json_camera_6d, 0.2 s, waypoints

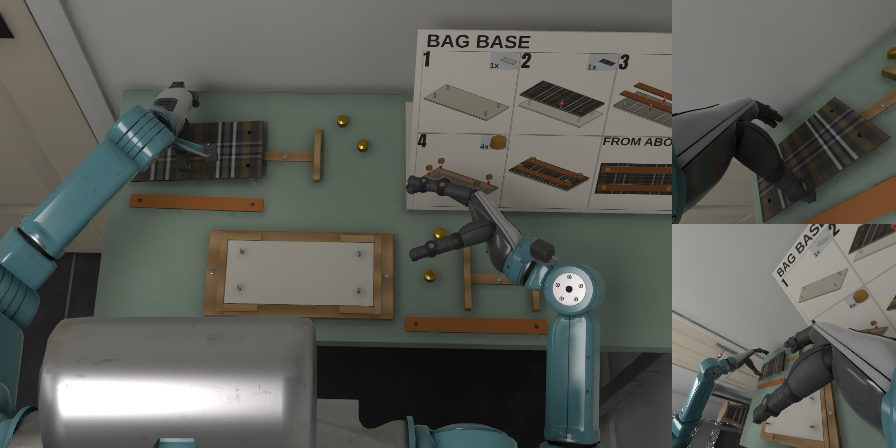R 108 -8 1221, -100 1 6, 3 -79 61, 96, tips 15 -12 123, 21 106 124, 4 106 125. L -227 -134 1424, 8 38 92, 1 92 -39, 96, tips 15 16 121, 21 -109 122, 4 -110 124. Base. Camera 1310, -1 -39 -92
{"right": {"position": [0.108, -0.008, 1.221], "rotation": [-0.049, -0.614, -0.787, 0.030, -0.789, 0.614], "gripper": 0.096, "thumb": [0.015, -0.012, 0.123], "index": [0.021, 0.106, 0.124], "middle": [0.004, 0.106, 0.125]}, "left": {"position": [-0.227, -0.134, 1.424], "rotation": [0.997, -0.034, -0.068, 0.006, 0.922, -0.386], "gripper": 0.096, "thumb": [0.015, 0.016, 0.121], "index": [0.021, -0.109, 0.122], "middle": [0.004, -0.110, 0.124]}, "base": [0.000, 0.000, 0.000]}

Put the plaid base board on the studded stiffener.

{"right": {"position": [0.108, -0.008, 1.221], "rotation": [-0.049, -0.614, -0.787, 0.030, -0.789, 0.614], "gripper": 0.096, "thumb": [0.015, -0.012, 0.123], "index": [0.021, 0.106, 0.124], "middle": [0.004, 0.106, 0.125]}, "left": {"position": [-0.224, -0.126, 1.441], "rotation": [0.997, -0.027, -0.071, -0.004, 0.918, -0.396], "gripper": 0.096, "thumb": [0.015, 0.016, 0.121], "index": [0.021, -0.109, 0.122], "middle": [0.004, -0.110, 0.123]}, "base": [0.000, 0.000, 0.000]}
